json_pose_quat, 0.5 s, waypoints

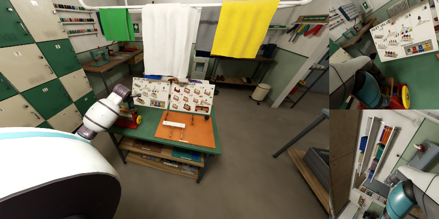R 396 -562 411, 91 39 15, 39 -92 3, 119, tips 21 -14 152, 30 130 154, 6 130 155. L 525 683 193, 1 -1 -100, -59 -80 0, 23, tips 21 -37 153, 30 -80 155, 6 -80 154. Base. Head 37 39. Camera 134 52 749, 62 47 -63, 61 -79 0
{"right": {"position": [0.396, -0.562, 0.411], "rotation": [0.139, -0.637, -0.142, -0.745], "gripper": 0.119, "thumb": [0.021, -0.014, 0.152], "index": [0.030, 0.130, 0.154], "middle": [0.006, 0.130, 0.155]}, "left": {"position": [0.525, 0.683, 0.193], "rotation": [0.002, 0.950, -0.313, 0.006], "gripper": 0.023, "thumb": [0.021, -0.037, 0.153], "index": [0.030, -0.080, 0.155], "middle": [0.006, -0.080, 0.154]}, "base": [0.000, 0.000, 0.000], "head": [0.653, 0.679]}

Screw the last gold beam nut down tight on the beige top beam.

{"right": {"position": [0.397, -0.562, 0.412], "rotation": [0.140, -0.638, -0.144, -0.743]}, "left": {"position": [0.525, 0.682, 0.191], "rotation": [0.000, 0.915, -0.404, -0.003], "gripper": 0.003, "thumb": [0.023, -0.053, 0.148], "index": [0.030, -0.068, 0.151], "middle": [0.006, -0.074, 0.152]}, "head": [0.651, 0.679]}
